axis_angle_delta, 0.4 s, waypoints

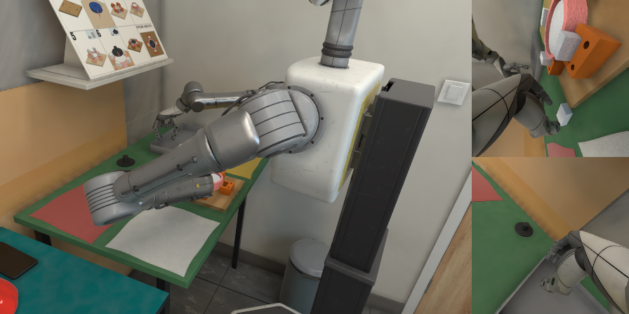R 745 -248 87, 0 1 -100, 91 41 0, 40, tips 14 23 134, 26 79 135, 6 79 135, -11 43 72. L 548 -13 46, 64 30 -71, -43 90 0, 24, tips 14 -23 134, 16 -78 136, 7 -47 80, -11 -43 71. Base. Camera -118 771 696, 40 -79 -46, -86 -50 10

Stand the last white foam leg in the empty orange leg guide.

right position: 0.0 0.0 0.0; thumb: 0.0 0.1 0.0; index: 0.0 0.0 0.0; middle: 0.0 0.0 0.0; ring: 0.0 0.0 0.0
left position: 0.1 0.1 -3.3; rotation: -0.27 0.59 0.76 0.2; gripper: 2.4; thumb: 0.0 0.0 0.0; index: 0.0 0.0 0.0; middle: 0.0 0.0 0.0; ring: 0.0 0.0 0.0
base: 0.0 0.0 0.0
